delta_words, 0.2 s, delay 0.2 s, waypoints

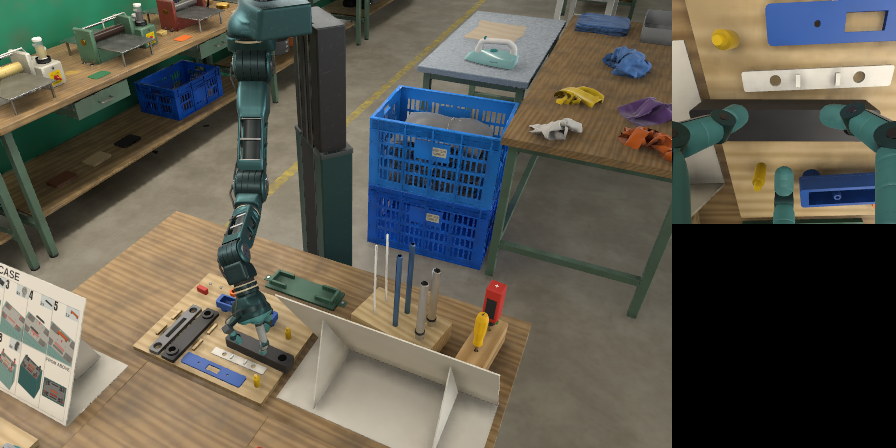R -226 1083 994, 0 100 0, -51 0 86, 69, tips 0 -43 153, 37 22 153, -37 22 153. Base. Camera 1166, -1 59 81, 100 2 0

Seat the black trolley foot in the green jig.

R left 2 down 38 near 1 ccw 1 open 1t500500500i500500500m500500500 B500500500
